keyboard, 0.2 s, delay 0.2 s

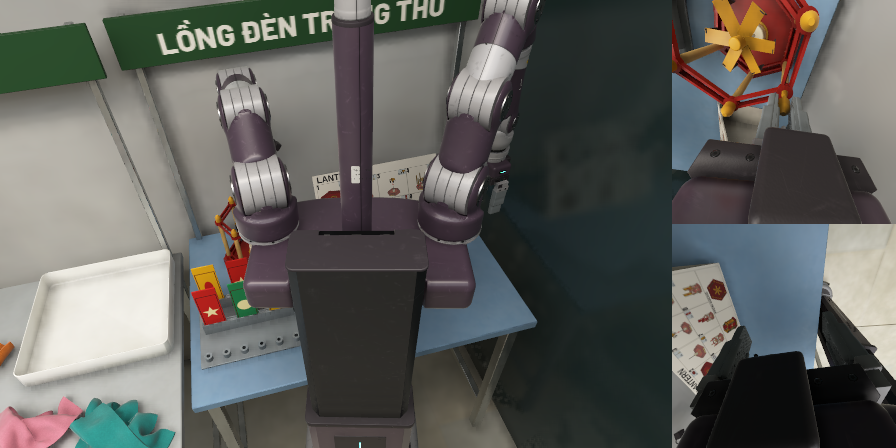R 333 761 886, 0 100 0, 34 0 -94, 94. L -299 926 1154, 0 100 -1, -31 1 95, 16. Base. Camera 1140, -3 69 72, 100 5 0

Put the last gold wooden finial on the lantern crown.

L> f5 x16
